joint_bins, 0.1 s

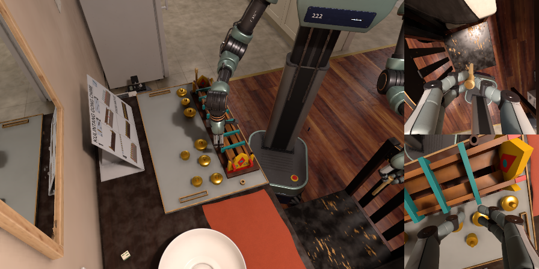R joints 3 23 88 27 -90 -15, 437 -366 877, 2 6 -100, 97 25 3, 22, tips 0 -20 145, 12 19 147, -12 19 147. L joints 24 3 82 3 -106 100, 543 259 967, 0 0 -100, 18 -98 0, 6, tips 0 12 145, 12 -12 146, -12 -11 146. Torso joints 875. Base. Camera 1152 -278 1800, -62 -14 -77, -21 98 0

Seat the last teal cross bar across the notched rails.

127 121 132 123 124 115 45 128 128 128 128 128 128 128 128 128 128 128 128 128 128 128 0 128 128 128 128 128 128 128 128 128 128 128 128 128
